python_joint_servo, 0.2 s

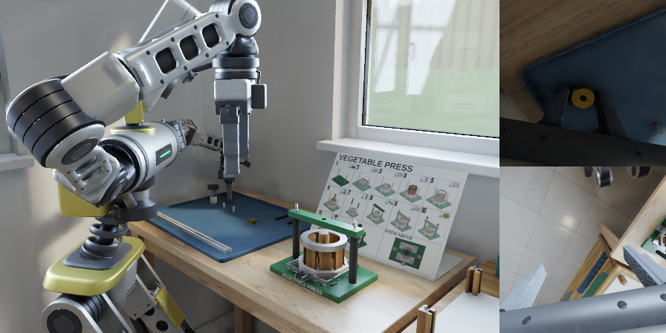R joints 147 62 -107 104 -55 115 -134, 330 -301 404, 0 0 -100, 0 100 0, 110. L joints 104 101 -131 46 -72 68 -47, 137 758 19, 0 1 -100, 20 -98 -1, 38. Torso joints 346. Base. Camera 421 -934 535, -11 97 -22, 99 11 -2
right.servo_j([2.560, 1.075, -1.870, 1.816, -0.962, 2.013, -2.332])
right.gripper.move(0.110)
left.servo_j([1.817, 1.770, -2.294, 0.796, -1.257, 1.192, -0.815])
left.gripper.move(0.038)
torso.move(0.346)
base.move(0.000, 0.000, 0.000)

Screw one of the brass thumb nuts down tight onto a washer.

left.gripper.move(0.000)
